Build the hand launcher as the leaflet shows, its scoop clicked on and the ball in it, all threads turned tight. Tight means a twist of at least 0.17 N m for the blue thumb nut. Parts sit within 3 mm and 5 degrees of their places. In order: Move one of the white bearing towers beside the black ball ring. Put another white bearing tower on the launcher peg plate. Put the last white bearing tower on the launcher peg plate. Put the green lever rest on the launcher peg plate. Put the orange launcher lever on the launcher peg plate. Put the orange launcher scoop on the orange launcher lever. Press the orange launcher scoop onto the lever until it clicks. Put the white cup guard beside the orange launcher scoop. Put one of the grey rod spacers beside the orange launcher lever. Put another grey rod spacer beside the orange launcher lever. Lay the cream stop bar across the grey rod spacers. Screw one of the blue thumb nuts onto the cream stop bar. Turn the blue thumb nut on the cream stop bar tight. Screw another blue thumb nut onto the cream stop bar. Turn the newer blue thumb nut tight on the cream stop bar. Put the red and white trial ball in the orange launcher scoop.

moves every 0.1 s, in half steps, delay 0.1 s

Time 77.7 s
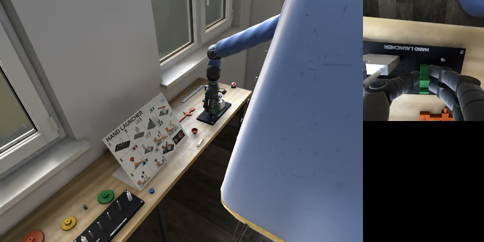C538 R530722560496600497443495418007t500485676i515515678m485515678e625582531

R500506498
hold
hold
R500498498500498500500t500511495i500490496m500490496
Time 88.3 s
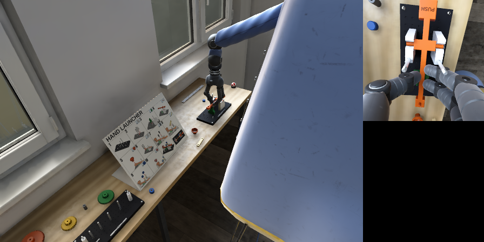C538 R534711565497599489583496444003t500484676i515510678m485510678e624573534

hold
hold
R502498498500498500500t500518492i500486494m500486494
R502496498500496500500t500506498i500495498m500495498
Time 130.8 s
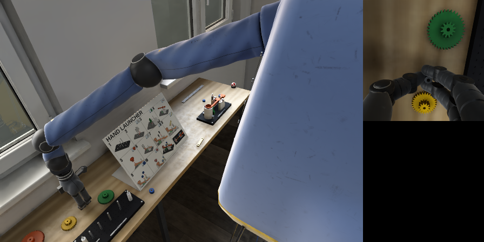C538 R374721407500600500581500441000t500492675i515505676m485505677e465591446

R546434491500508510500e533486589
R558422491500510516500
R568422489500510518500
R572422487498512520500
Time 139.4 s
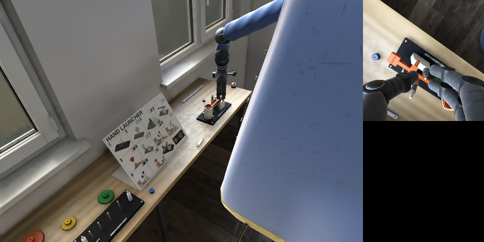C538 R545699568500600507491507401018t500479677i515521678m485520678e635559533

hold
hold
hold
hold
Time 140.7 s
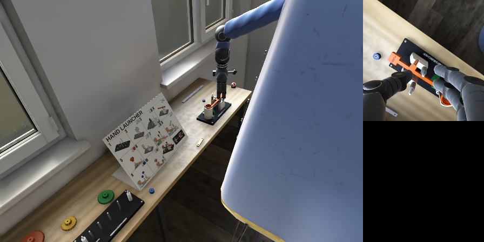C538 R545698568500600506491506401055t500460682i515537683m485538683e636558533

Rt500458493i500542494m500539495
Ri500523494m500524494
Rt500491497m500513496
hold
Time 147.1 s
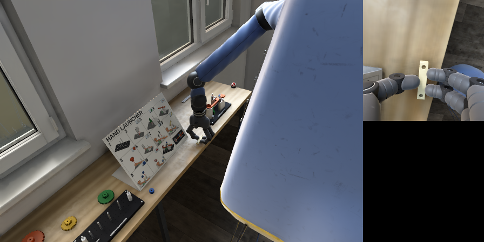C538 R509728500500600500589499454009t500482658i515514659m485513660e592581536

R502488498
R504480504502502500500
R510464520504516502500
R517448536506534504500
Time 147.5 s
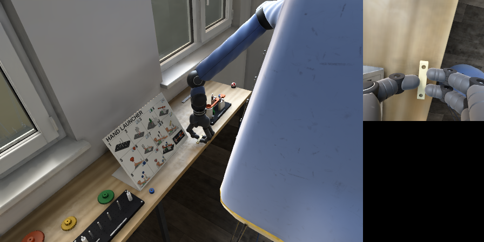C538 R509726500500600500588500453009t500482658i515514659m485513660e593580537

R525436550510546508500
R527430560512554512500
R531432566514556514500e582458499
R531438568514556516500e576460495
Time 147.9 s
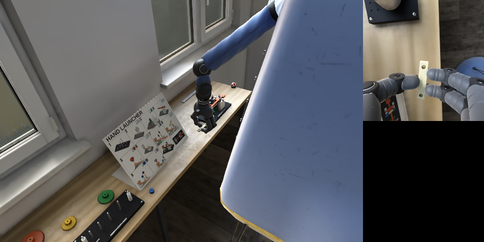C538 R514714512495600508568509427009t500482658i515514659m485513660e607573537

R533446573512556516500
R535456579510556514500
R537472587502558510500
R537484591492558506500
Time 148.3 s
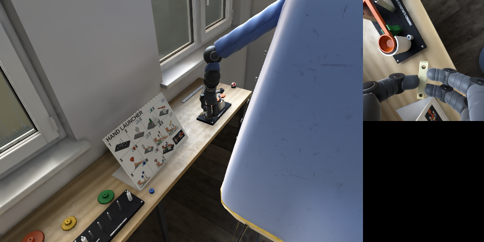C538 R521702529490597520529522407009t500482658i515514659m485513660e623565536

R539488593486558500500
R537488591482556498500
R537486593482556498500e498486502
R537486589482556496500e490490504
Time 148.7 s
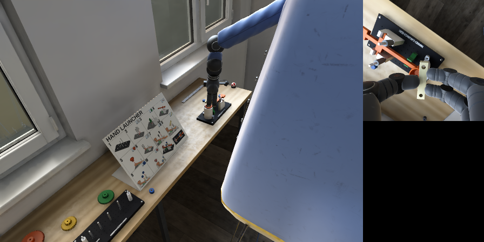C538 R529700550495599513485513402009t500482658i515514659m485513660e629562534

R531486578484550496500
R527492564490540496500
R519502544496526498500
R512512526498516498500
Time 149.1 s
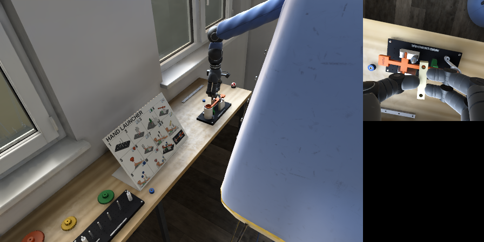C538 R537698568500600502450502414009t500482658i515514659m485513660e628561535

R506508512
hold
hold
hold
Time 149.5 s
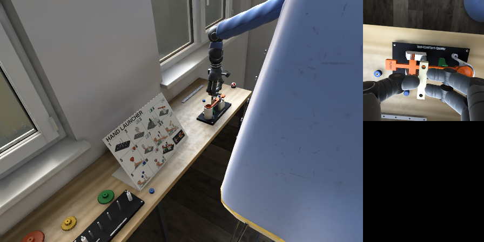C538 R538700572501600500443501418009t500482658i515514659m485513660e627562535

R502498496
R504502496502500502500
R504504496
R504504496502498502500
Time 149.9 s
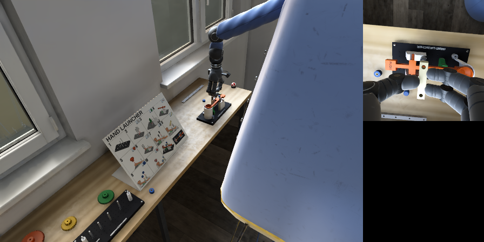C538 R538701572501600501444501417009t500482658i515514659m485513660e627562535

R502506496
R500506496500500500500
R500506496
R500506498
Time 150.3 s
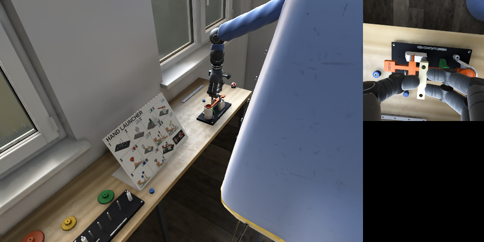C538 R539703571500600502444501417009t500482658i515514659m485513660e627563535

R500508498
R500508496
R502506496
R502504496
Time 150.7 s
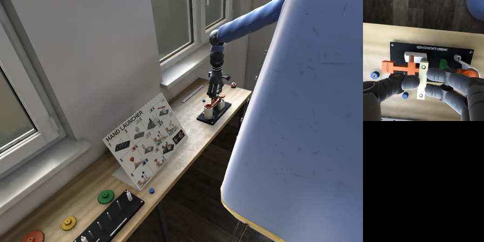C538 R539705572500600502444501417009t500482658i515514659m485513660e627564535

R500506496
R500508496i500495498m500494496
R502506496
hold
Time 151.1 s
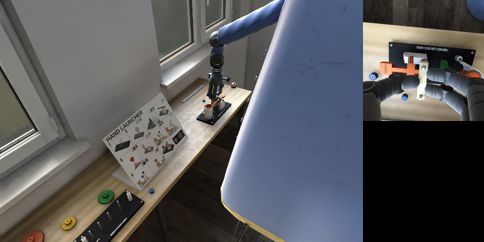C538 R539707572500600502444501417009t500482658i515514659m485513660e626565535

hold
R500498496500498500500t500503499i500498500m500497499
R500496496500496500500t500501500i500499500m500499500
Rt500499500i500501500m500502500
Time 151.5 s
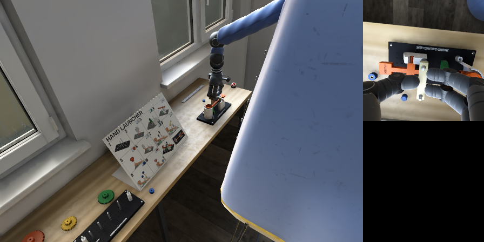C538 R539707571500600501445501417009t500482658i515514659m485513659e626565535

R500494498t500497500i500503500m500503500
R500486498502502500500t500496500i500504500m500504500
R500476496502504500500t500496500i500504500m500504500
R502460496t500498500i500504500m500505500
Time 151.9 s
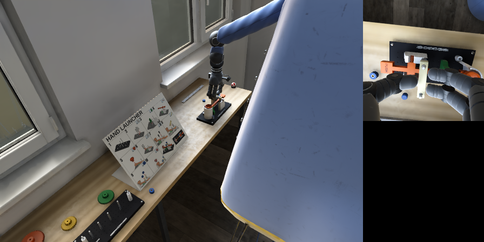C538 R539706572500600502445502417016t500478658i515517660m485516660e626564535

R502452498i500503500m500504500
R500466498
hold
R500496498i500501500m500501500
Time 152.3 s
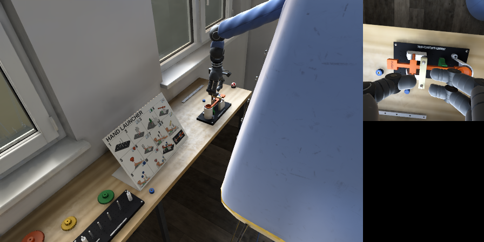C538 R539698571500600502444502417021t500477658i515521660m485520660e629562534

hold
Rt500500501i500501501m500501501
Rt500493509i500508508m500509508
Rt500475518i500529518m500529518
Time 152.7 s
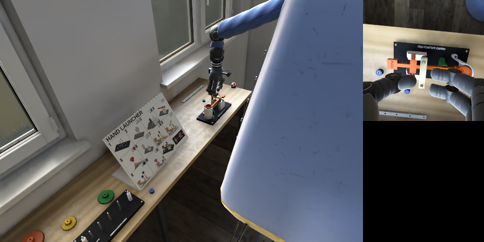C538 R539699572500600502444502417022t500476659i515522660m485522660e629562534

Rt500448520i500547519m500547519
Rt500443510i500554510m500554510
Rt500461502m500537502
Rt500479496
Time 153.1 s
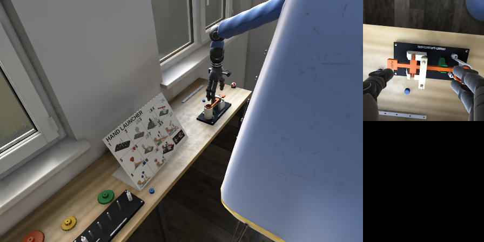C538 R539699572500600502444502417130t500421680i515574681m485574681e629562534

Ri500511498m500511498
hold
R500496498t500503499i500498499m500498499
R504492508500492502500t500512500i500489500m500489500
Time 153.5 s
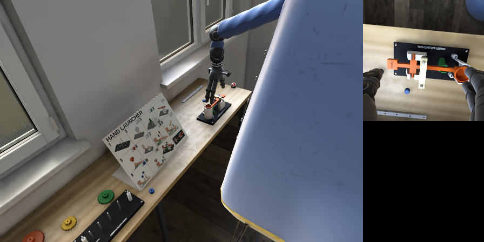C538 R539699572500600502444502417152t500409677i515590678m485590678e629562534

R506486522502482502500i500489500
R511482534506474500500t500511499i500490499m500490499e498490502
R513480542508466500500t500507499i500490499m500490499e504488500
R517480552512460500500t500506500i500489500m500490500e510490498
